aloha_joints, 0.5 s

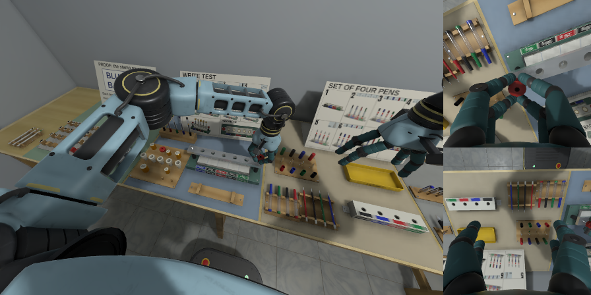R joints 136 62 -124 108 111 -92 -50, 435 -293 254, 0 0 -100, 0 100 0, 112, tips 19 -66 131, 19 66 131, -19 66 131, -19 -66 131. L joints 100 6 -105 77 -77 79 139, 478 -36 125, 0 0 -100, 34 94 0, 3, tips 19 9 130, 19 -10 130, -19 -5 129, -19 4 129. Torso joints 653. Base. Head 15 50. Camera 128 18 567, 62 17 -77, 26 -97 0
[1.739, 0.097, -1.824, 1.344, -1.351, 1.379, 2.425, 0.02, 0.019, 0.009, 0.130, 0.019, -0.010, 0.130, -0.019, -0.005, 0.129, -0.019, 0.004, 0.129, 2.381, 1.087, -2.162, 1.893, 1.946, -1.604, -0.867, 1.00, 0.019, -0.066, 0.131, 0.019, 0.066, 0.131, -0.019, 0.066, 0.131, -0.019, -0.066, 0.131, 0.653, 0.000, 0.000, 0.000, 0.263, 0.871]

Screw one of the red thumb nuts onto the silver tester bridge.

[1.741, 0.104, -1.825, 1.354, -1.352, 1.378, 2.426, 0.00, 0.018, 0.001, 0.126, 0.020, 0.004, 0.123, -0.018, -0.003, 0.128, -0.018, 0.002, 0.128, 2.381, 1.087, -2.162, 1.893, 1.946, -1.604, -0.867, 1.00, 0.019, -0.066, 0.131, 0.019, 0.066, 0.131, -0.019, 0.066, 0.131, -0.019, -0.066, 0.131, 0.653, 0.000, 0.000, 0.000, 0.263, 0.870]
